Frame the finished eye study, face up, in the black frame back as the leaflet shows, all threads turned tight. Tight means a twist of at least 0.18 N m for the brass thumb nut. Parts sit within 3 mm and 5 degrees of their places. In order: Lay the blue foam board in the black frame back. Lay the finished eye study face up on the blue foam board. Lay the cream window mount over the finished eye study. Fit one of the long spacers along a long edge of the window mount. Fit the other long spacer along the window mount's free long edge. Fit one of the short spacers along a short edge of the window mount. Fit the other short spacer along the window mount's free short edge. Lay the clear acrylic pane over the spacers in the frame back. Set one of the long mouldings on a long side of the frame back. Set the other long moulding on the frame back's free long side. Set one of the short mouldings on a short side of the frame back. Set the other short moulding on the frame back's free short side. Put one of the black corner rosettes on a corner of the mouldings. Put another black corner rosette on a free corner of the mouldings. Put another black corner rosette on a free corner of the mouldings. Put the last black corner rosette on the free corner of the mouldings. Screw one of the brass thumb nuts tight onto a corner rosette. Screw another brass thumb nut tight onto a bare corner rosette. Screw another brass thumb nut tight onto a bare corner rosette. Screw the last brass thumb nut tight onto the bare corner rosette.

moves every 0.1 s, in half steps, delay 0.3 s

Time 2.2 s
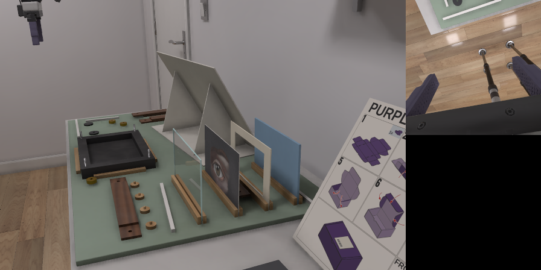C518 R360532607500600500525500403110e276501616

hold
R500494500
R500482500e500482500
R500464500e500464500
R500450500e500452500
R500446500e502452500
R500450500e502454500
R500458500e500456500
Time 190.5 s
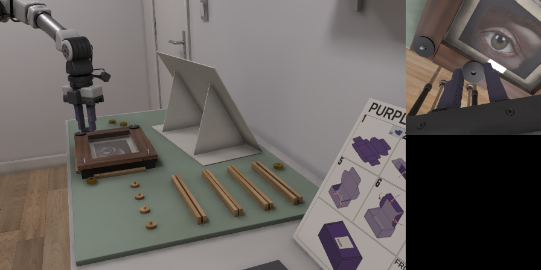C518 R411589541500600500589501454031e347497597

R526490397
R522492404
R516494430
R510496455
R506498479
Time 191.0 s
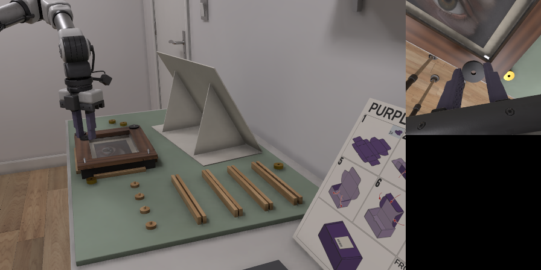C518 R418586513500600500589501454031e376499590

hold
hold
hold
R498506498
R497514495
R495526491
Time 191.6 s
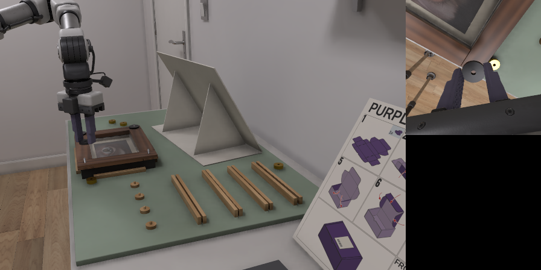C518 R420586505500600500589500454031e387500584

R493532491
R495528491
R495520493
R499516496
R498518500
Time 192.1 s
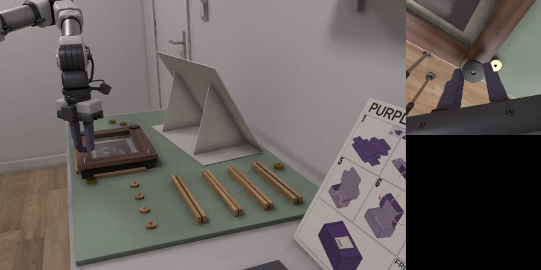C518 R419591503500600500589500454031e389502583

R500518500
R500518500
R500518500
R500516500
hold
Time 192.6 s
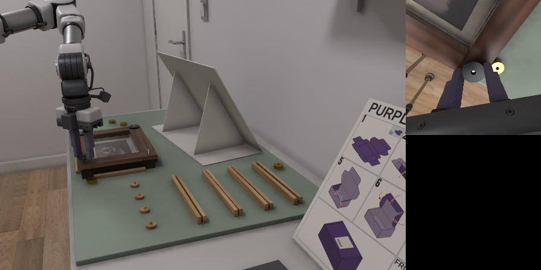C518 R419596503500600500589500454031e391505582

hold
R500500502
hold
hold
hold
R500500500500500500513
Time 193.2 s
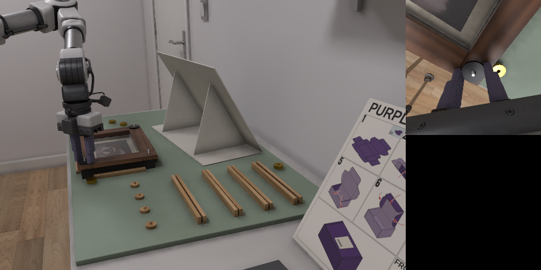C518 R419598503500600500589500454031e392507582

hold
hold
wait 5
R500486500
R500470500500500500510
R500454500
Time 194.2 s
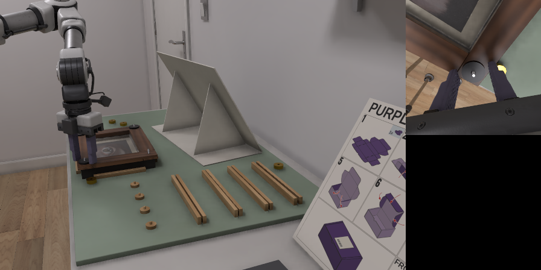C518 R419598503500600500589500454044e392507582

R500450500
R500466498
hold
hold
R502500502
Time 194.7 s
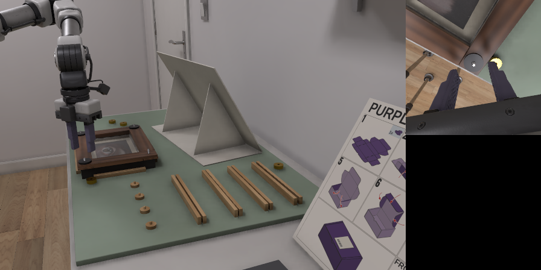C518 R419589503500600500589500454048e390502583

hold
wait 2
B501501499
B503505496
R500500500 B507511491
B511517485
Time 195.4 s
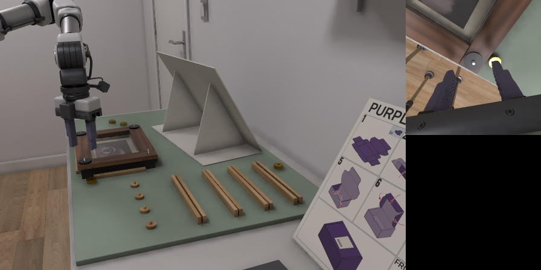C518 R419588503500600500589500454054e389501583

B515522480
B518527476
B521532473
B523536470
B525539467
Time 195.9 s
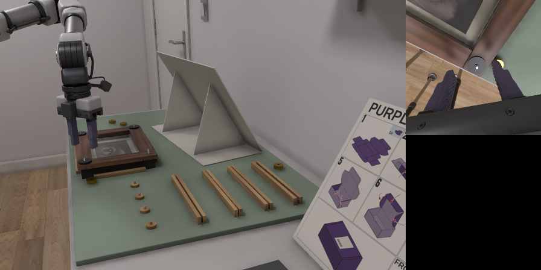C518 R419588506500600500586500450054e393501586

B527541464
B529543463
B529544462
B529544462
B529543463
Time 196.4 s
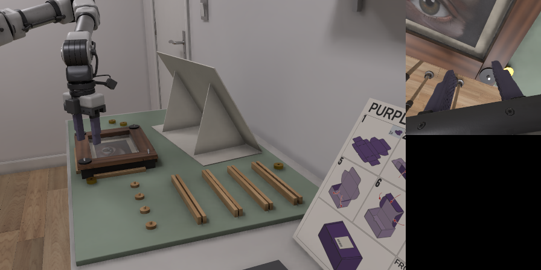C518 R420588514500600500580500440054e403501597

B528541465
B526538467
B523535469
B520532472
B517528476
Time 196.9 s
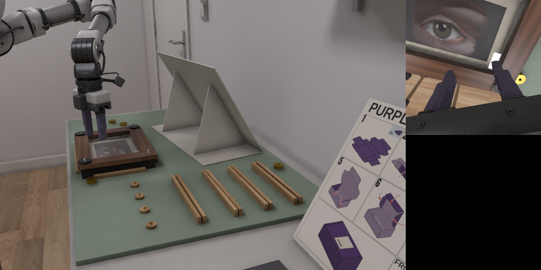C518 R423588524500600500571500430054e417501608

B515523481
B511517486
B507511491
B503505495
hold
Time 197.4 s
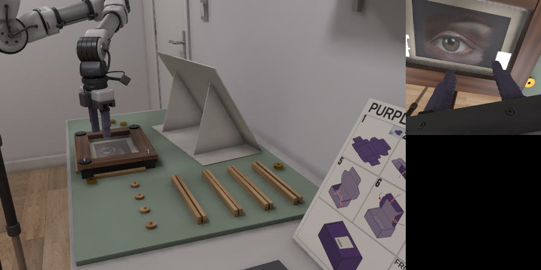C518 R425588530500600500565500424054e427501614

hold
hold
hold
R502502514
R504502533
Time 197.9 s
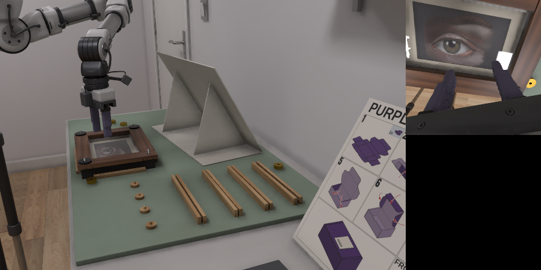C518 R425588530500600500564500423054e429501615

R509504564500498500500
R513508589
R514510608500498500500
R515510612500498500500
R517508614500496500500
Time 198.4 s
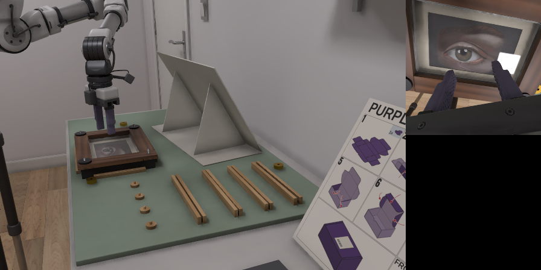C518 R427589539500600500565500424054e424500621

R517508614
R517510616
R517510614502498500500
R517510614502496500500
R517508614500496500500
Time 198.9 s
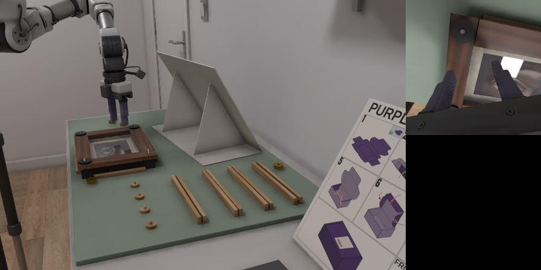C518 R431591568500600500566500425054e400498642

R517508614500496500500
R517508613
R524510612502498500500
R530510609
R541508602500496498500
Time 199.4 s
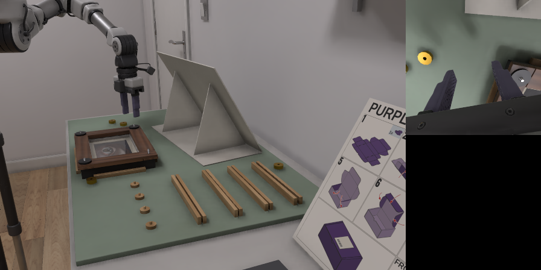C518 R435594597500600499568500427054e377497652

R551506596
R564506588500496500500
R573506583
R582506579502498500500
R584506577502498498500
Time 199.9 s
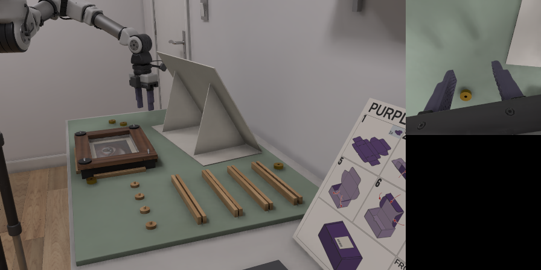C518 R445596624500600499570500428054e368499654

R587506576500496498500
R587506576
R588506576
R588506576502498500500
R585506573502496498500
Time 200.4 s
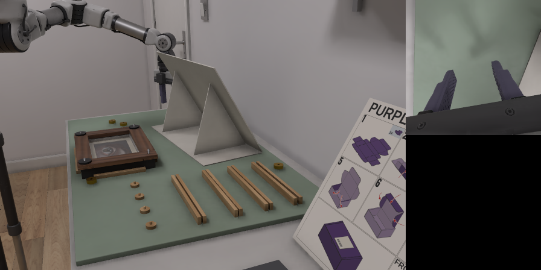C518 R466598644499600499572500430054e380507653

R580504568
R560502553
R541502533
hold
R508500503
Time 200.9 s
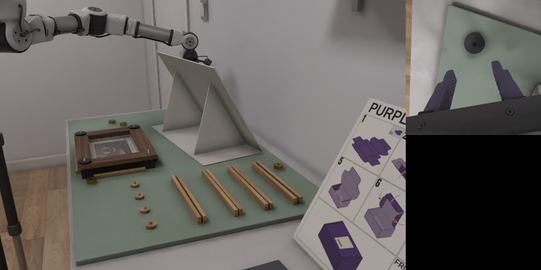C518 R486600663499600499573500432054e400517646

hold
R502500500500498500500
R500500500
hold
R500502500
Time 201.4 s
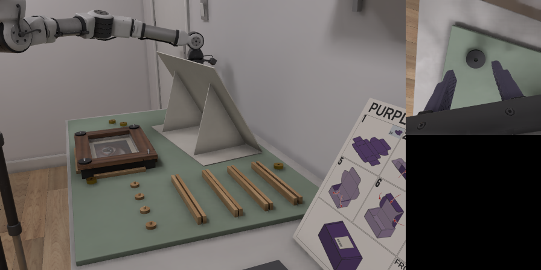C518 R490600666500600500573500432054e406520642

R504514499
R509526497
R509536497
R504534501502502500500
R500530500
R500522500
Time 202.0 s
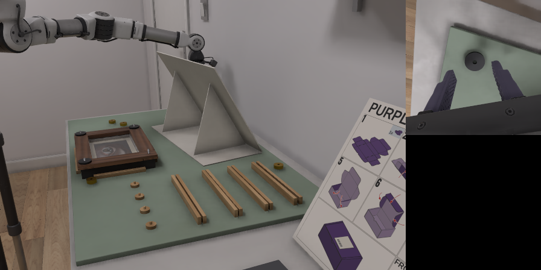C518 R491603665499600499574500432054e407522641

R500514500
hold
hold
R500498500500500500460
R500500500500500500460
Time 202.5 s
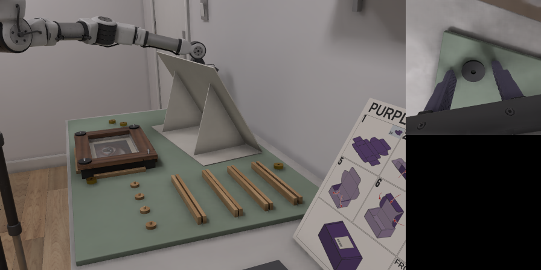C518 R491609665499600500573501432054e409526639

R500500500500500500460
R500500500500500500460
R500500500500500500467
hold
hold
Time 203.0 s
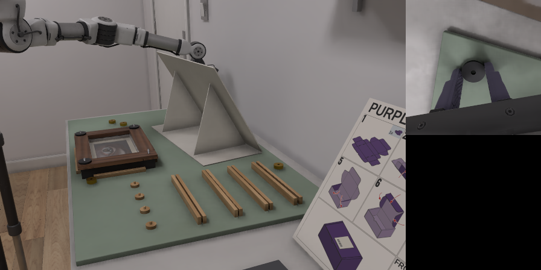C518 R491609665499600500573501432033e409526640

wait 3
R500482500
R498464498
R494442487
R489432472
R482424450
R475422435
R470420424
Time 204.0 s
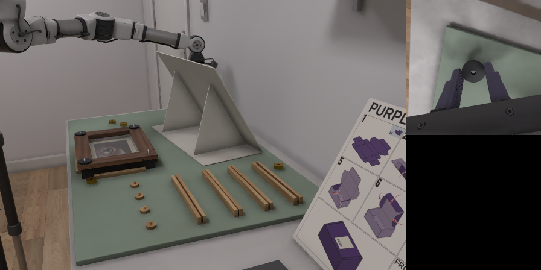C518 R490601663499600501573501432032e407522641

R469418422
R469418420
R469418420
R471418420
R471418420
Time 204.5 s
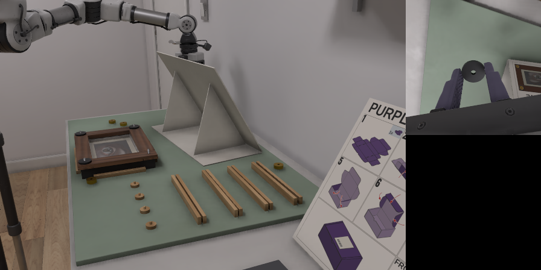C518 R484581646500600501573501432032e397506646

R469418420e480464497
R469418420e482474499
R469420420e487490502
R471420420e496488497
R471422422e502498498
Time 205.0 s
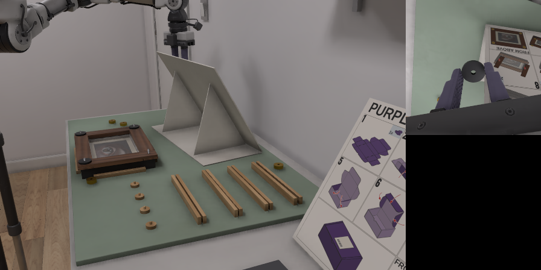C518 R476560626500600501573501432032e390492645

R471422420e505488493
R473438418e508478487
R476456417e515474482
R480482415e528504489
R485504412e538520490
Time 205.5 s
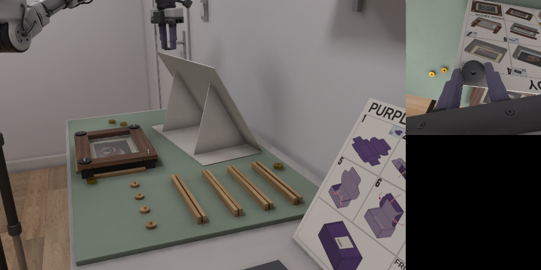C518 R469539606500600501573501432032e388489645

R489532409
R491548407
R494562406
R496566406
R494568406
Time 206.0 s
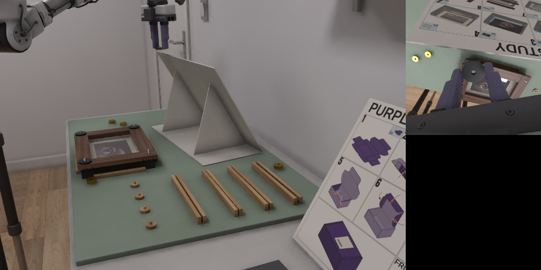C518 R464539583500600501573501432032e395488641

R494568406
R494568404
R496568404
R496568406
R494568406
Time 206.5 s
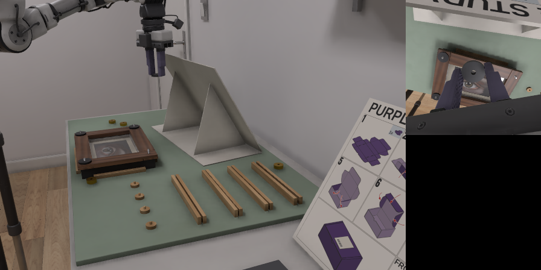C518 R463556559500600501573501432032e410492633

R494568406
R496566406
R495564408
R494560414
R497546437
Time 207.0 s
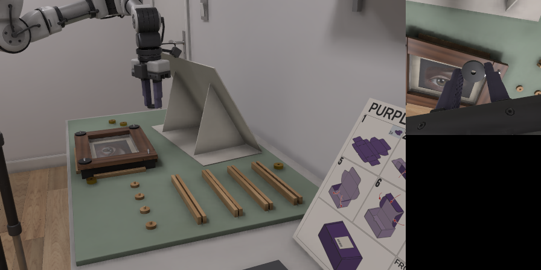C518 R461574535500600501573501432032e427499618

R499530459
R499514482
hold
hold
hold
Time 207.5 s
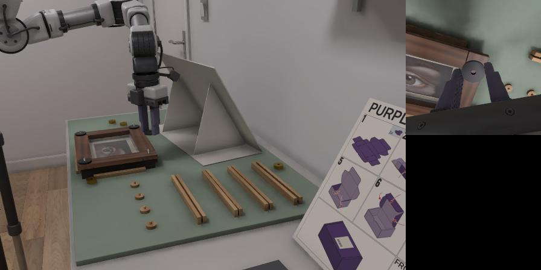C518 R461586518500600501573501432032e437507602

hold
R498506498
R497514495
R495524493500498500500
R493530493
R493530493
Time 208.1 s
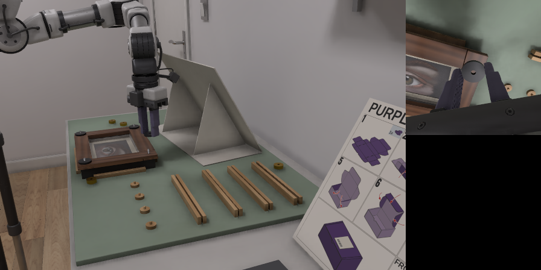C518 R460587517500600501573501432032e437507601

R495522493498500500500
R496516497
R498516500
R500518500
R500518500
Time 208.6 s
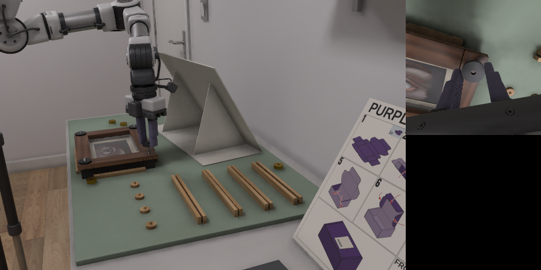C518 R459593516500600500574500432032e439510600

R500518500
R500516500
R500510500
hold
hold
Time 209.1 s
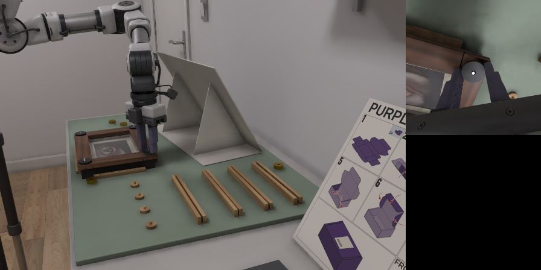C518 R459598516500600500574500432032e439513600

R500500500500500500511
hold
hold
hold
hold
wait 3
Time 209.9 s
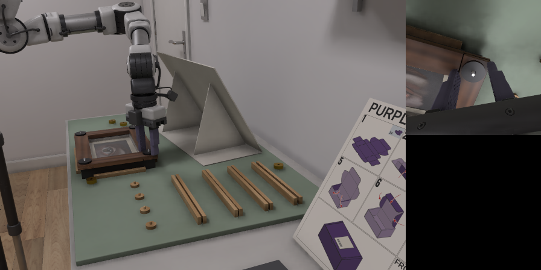C518 R459599516500600500574500432044e439514599

R500486500
R500472500
R494460497500496500500
R487462492500490500500
R478472484500482500500
R471486479500474502500
R464498472500468502500
